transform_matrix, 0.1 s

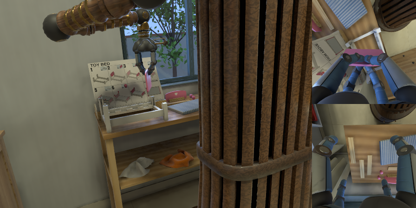R 518 -398 943, 0 0 -100, 73 68 0, 195, tips 0 -110 179, 109 0 179, 0 109 179, -109 0 179. L 529 114 1015, 0 -1 -100, -94 -33 0, 8, tips 0 14 178, 12 2 176, -2 -14 178, -14 -2 178. Base. Camera -561 496 1144, 90 -34 -26, -38 -92 -8
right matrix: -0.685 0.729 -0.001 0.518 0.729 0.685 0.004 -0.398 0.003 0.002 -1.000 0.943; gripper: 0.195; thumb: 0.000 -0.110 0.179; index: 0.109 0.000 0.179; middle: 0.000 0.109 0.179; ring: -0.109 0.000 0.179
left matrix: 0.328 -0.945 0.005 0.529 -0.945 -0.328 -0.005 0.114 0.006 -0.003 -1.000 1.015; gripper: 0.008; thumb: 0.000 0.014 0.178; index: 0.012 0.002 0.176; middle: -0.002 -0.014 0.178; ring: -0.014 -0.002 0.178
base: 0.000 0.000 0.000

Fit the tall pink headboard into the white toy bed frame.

right matrix: -0.684 0.729 -0.001 0.518 0.729 0.684 0.003 -0.398 0.003 0.001 -1.000 0.943
left matrix: 0.377 -0.926 -0.006 0.528 -0.926 -0.377 0.003 0.147 -0.005 0.005 -1.000 1.015; gripper: 0.000; thumb: -0.003 -0.004 0.166; index: -0.006 -0.013 0.164; middle: 0.007 0.013 0.159; ring: 0.014 0.014 0.158
